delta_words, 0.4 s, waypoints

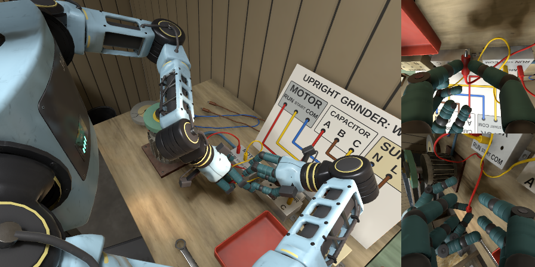R 127 516 358, -65 59 47, 53 80 -27, 27, tips 19 -22 131, 19 22 131, -19 21 131, -19 -22 131. L 77 537 365, 58 80 14, -36 10 93, 4, tips 19 7 130, 19 -14 130, -19 -56 131, -19 55 132. Base. Camera 1453, -1 72 70, 100 2 0

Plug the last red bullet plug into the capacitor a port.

R left 24 down 23 away 18 tipaway 0 open 1t500500500i500500500m500500500 L right 0 close 4t500486493i500519491m500500500r500500500 B500500500
